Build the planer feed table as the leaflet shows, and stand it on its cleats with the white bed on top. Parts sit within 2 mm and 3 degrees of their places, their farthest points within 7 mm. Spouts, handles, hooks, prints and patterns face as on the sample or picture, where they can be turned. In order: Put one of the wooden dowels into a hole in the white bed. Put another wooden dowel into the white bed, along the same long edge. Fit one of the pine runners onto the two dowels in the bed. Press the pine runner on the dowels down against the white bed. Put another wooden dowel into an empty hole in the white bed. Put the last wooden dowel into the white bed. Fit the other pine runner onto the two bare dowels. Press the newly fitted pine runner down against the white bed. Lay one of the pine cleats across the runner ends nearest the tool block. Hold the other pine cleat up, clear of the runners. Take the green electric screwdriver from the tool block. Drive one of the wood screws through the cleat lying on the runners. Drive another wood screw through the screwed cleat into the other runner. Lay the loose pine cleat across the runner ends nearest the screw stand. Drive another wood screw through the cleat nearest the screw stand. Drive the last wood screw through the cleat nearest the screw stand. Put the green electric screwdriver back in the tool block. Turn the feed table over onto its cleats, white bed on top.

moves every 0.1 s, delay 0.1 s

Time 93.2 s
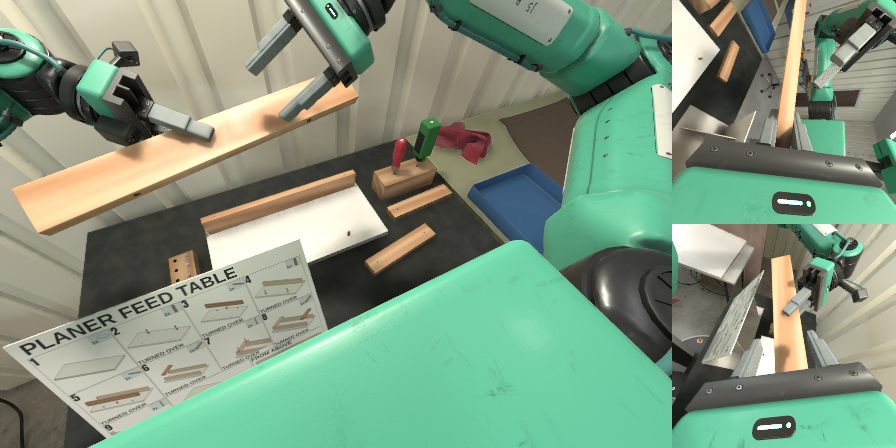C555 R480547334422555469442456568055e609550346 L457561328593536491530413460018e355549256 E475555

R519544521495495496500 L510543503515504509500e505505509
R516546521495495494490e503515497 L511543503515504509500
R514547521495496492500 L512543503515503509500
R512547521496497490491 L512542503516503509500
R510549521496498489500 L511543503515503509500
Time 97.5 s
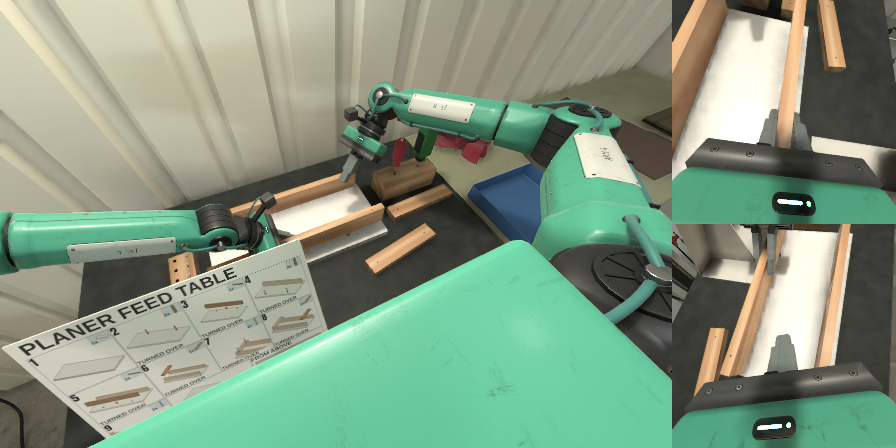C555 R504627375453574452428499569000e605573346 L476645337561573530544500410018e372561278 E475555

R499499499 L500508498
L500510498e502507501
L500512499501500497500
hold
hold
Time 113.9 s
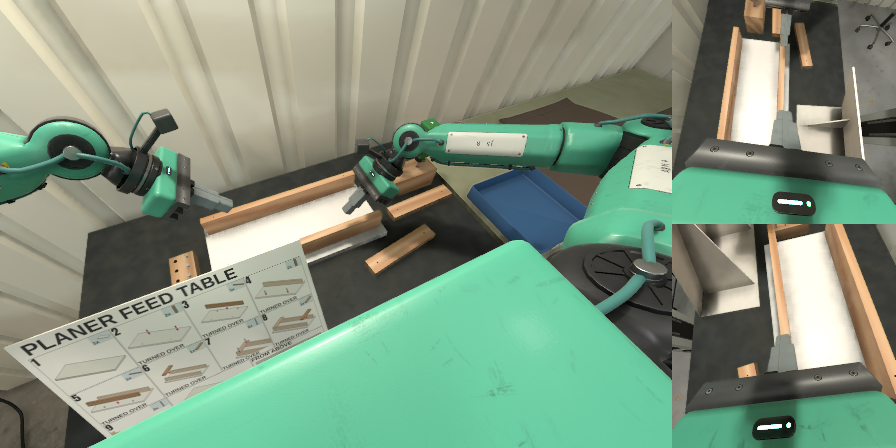C555 R506628350439573471458501591000e625569332 L450593328561576522534500406000e353537250 E475555

L503478499501494497500e500490494
L501489499e500495497
R499500499 L500496498500499499500
hold
hold
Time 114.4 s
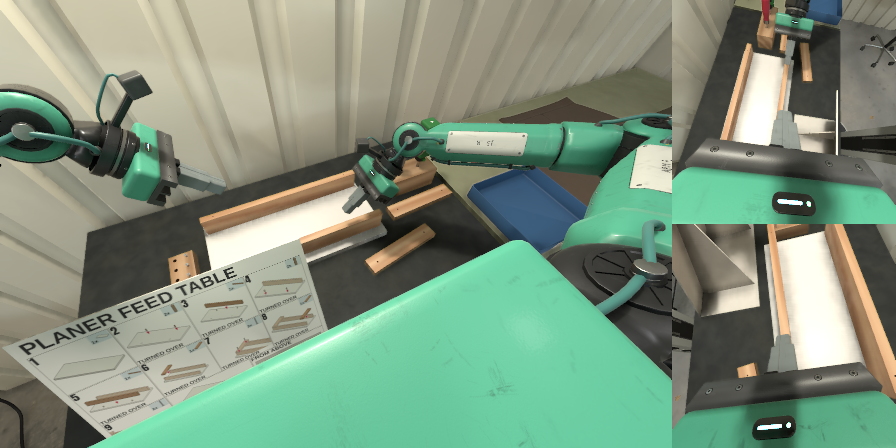C555 R506627350439573471458501591000e625569332 L452582327561574529542500409000e353530246 E475555

L500500499
hold
hold
R500500499
L500500499
R500500499
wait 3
B499497500
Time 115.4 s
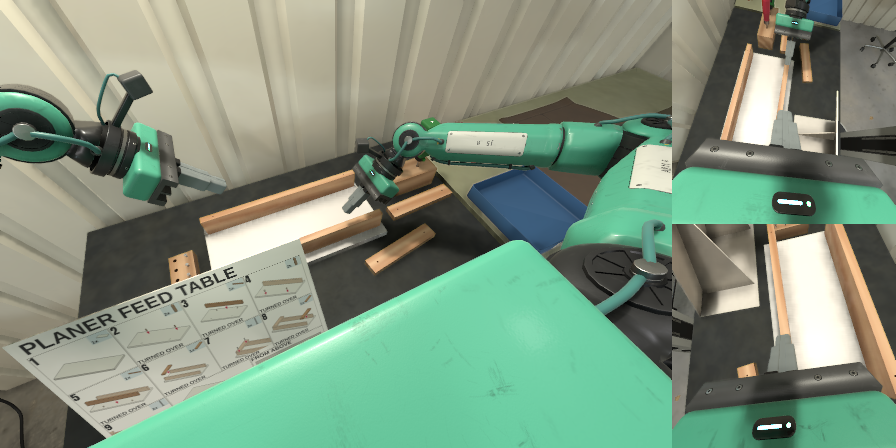C555 R506628350439573471458501591000e625569332 L452582328561574529542500409000e353530246 E475555

B498487499
B495473499
B493460499
L507499501 B491450498
B490443497
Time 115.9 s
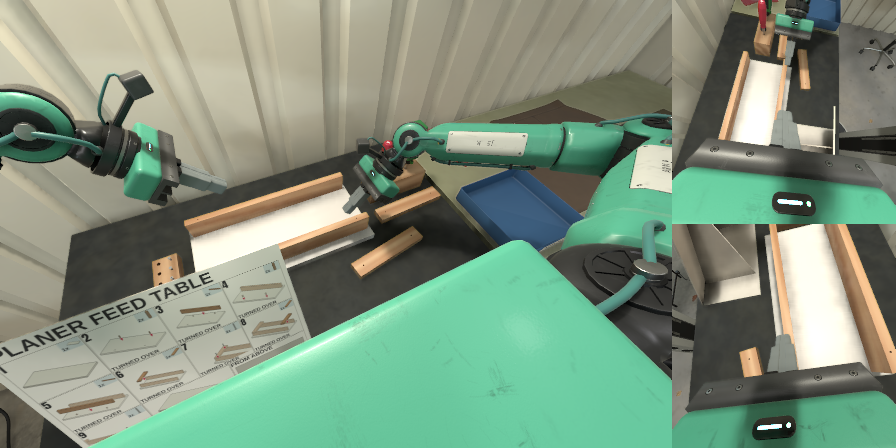C555 R506628350439574471458501591000e623569332 L453582328562573529542500409000e352530246 E475555

B489441497
B490444498
B491449498
R498499498 B493458498
B495470498
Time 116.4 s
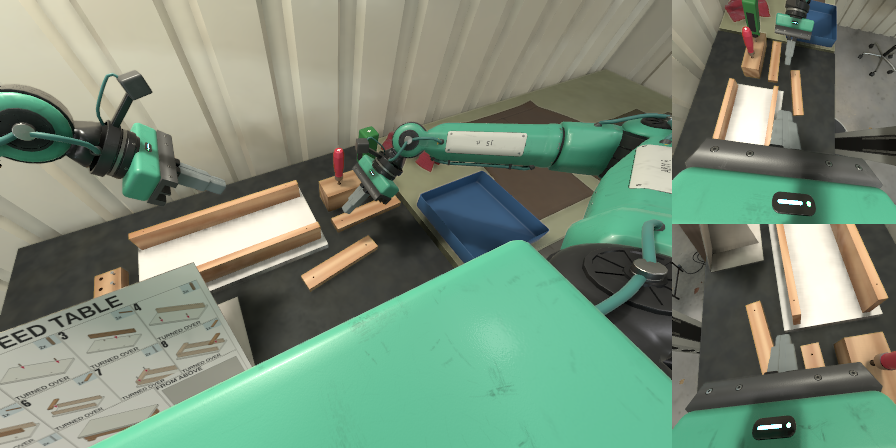C555 R505628350438573471458500591000e621569332 L451582328561574529542500409000e350530245 E475555

B497483499
hold
hold
hold
hold
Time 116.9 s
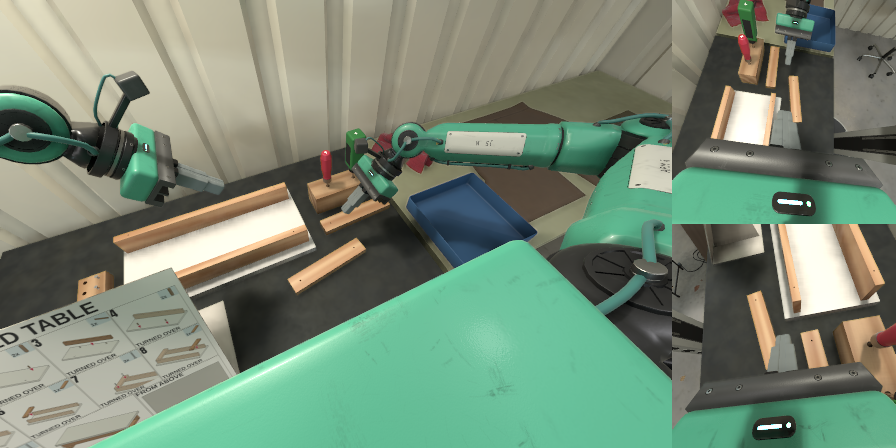C555 R505628350439574471458500591000e625569333 L451582328562573529542500409000e353530246 E475555

hold
hold
hold
hold
E502500
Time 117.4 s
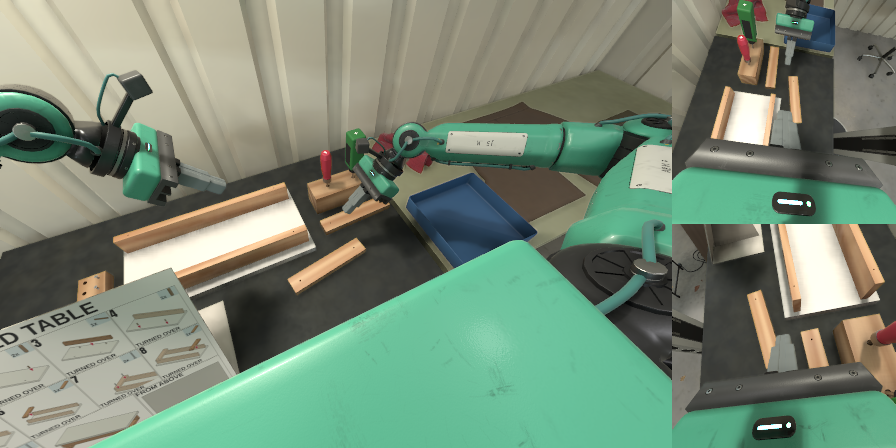C555 R506628350439573471458501591000e625569332 L452582328561574529542500409000e353530246 E475555

E518496
E547489
E581482
E610475
E626472
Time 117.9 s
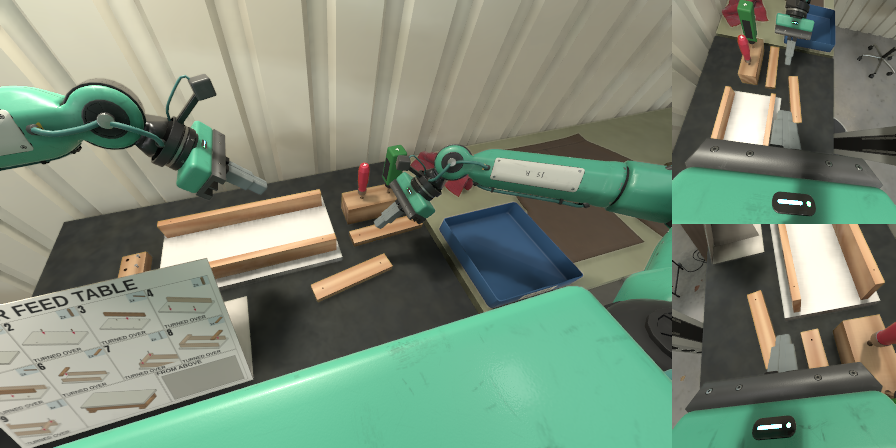C552 R532629345434573485479501598000e644570302 L474583335566574514521500402000e360531277 E487552

E626472
E610475
E579482
hold
hold
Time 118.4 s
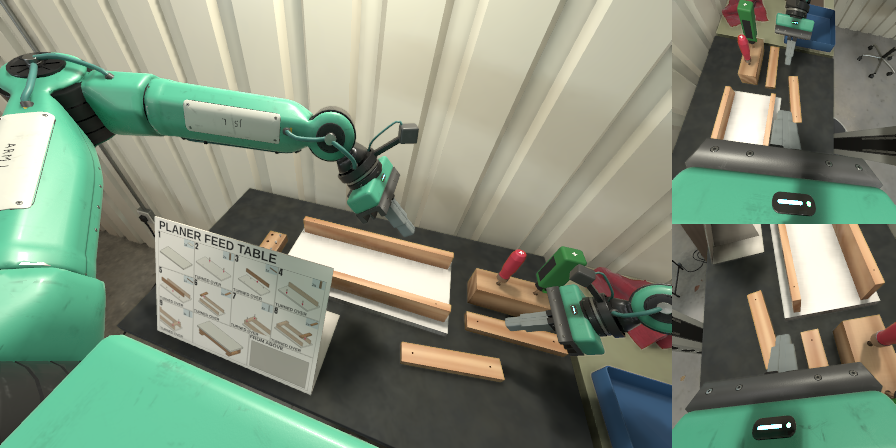C544 R590631308437573524536501593000e659573209 L536586331563574476464500407000e409534346 E521544

hold
hold
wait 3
R495502498500499500510
R489506497500498500529
R479512495500496500500
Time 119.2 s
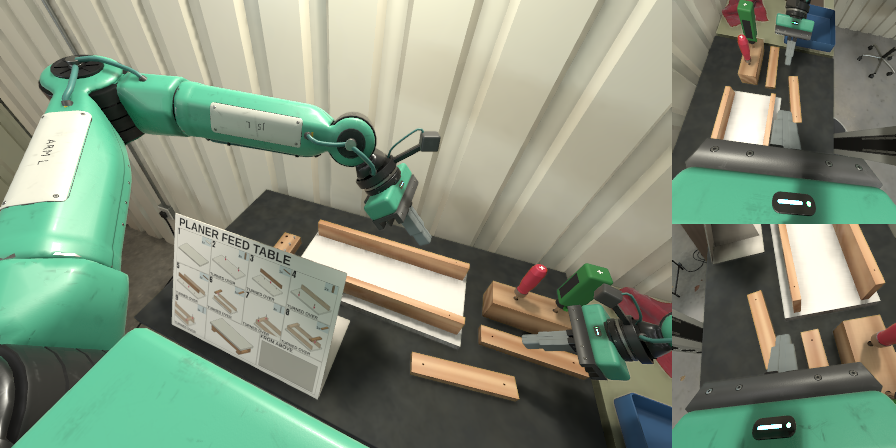C544 R592632304438573526539501592004e658573203 L540586329562574473460500408000e414534349 E523544

R470518493500494500531
R463523492500493500500
R461525491501493500513
R464523491501493500500
R471518492500494500500
